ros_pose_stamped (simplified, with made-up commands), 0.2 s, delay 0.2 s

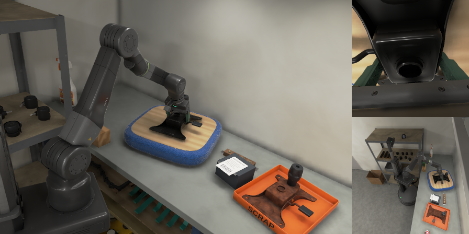R 628 249 1035, 27 21 -94, -62 79 0, 94. Base. Camera -21 -822 1711, 45 76 -47, 88 -46 9
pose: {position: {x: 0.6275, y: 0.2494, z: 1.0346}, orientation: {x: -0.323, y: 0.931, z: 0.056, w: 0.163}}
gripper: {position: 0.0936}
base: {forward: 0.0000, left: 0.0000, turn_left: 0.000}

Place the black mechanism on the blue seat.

pose: {position: {x: 0.6269, y: 0.2493, z: 1.0355}, orientation: {x: -0.327, y: 0.929, z: 0.057, w: 0.166}}
gripper: {position: 0.0836}
base: {forward: -0.0001, left: -0.0001, turn_left: 0.000}
